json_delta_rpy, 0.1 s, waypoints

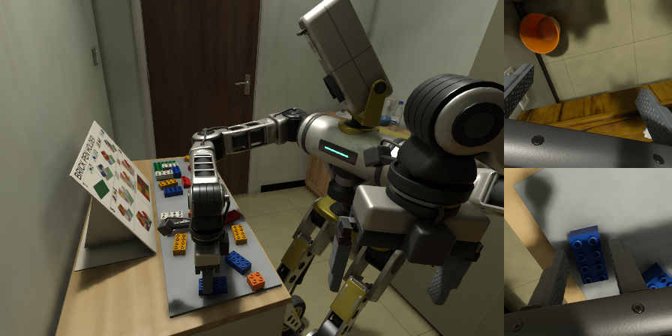R 479 -10 843, 0 0 -100, -45 -90 0, 43. L 399 300 1075, 0 0 -100, -75 66 0, 110. Base. Camera 677 380 1331, -55 -71 -43, -81 59 6

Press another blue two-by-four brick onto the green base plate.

{"right": {"position": {"x": -0.1, "y": 0.2, "z": -13.4}, "rotation": {"roll": 0.3, "pitch": -0.3, "yaw": 0.5}}, "left": {"position": {"x": 0.2, "y": -0.5, "z": -0.2}, "rotation": {"roll": -0.1, "pitch": -0.1, "yaw": -0.2}}}
